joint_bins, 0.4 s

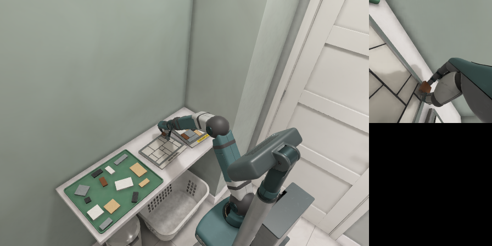R joints 6 36 95 3 -22, 724 -72 45, 17 -25 -95, 97 20 12, 12, tips 15 28 125, 15 67 125, 7 44 67. Torso joints 594. Base. Camera -173 604 1109, 55 -52 -65, -64 -76 7

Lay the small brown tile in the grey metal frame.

128 129 128 127 128 0 128 128 128 128 128 128 128 128 128 128 128 128 128
